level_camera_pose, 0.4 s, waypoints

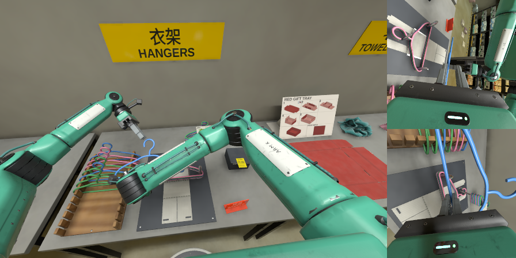R -191 566 310, -7 79 61, -9 -61 78, 6. L -234 456 441, 64 53 -55, 7 -76 -65, 22. Base. Camera 743, 0 68 73, 100 0 0
R452642328493579561491439578006 L442614360564553445507424435022 B500500500

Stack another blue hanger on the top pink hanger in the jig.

R465648336497595531490469594000 L403621351560576476510463408022
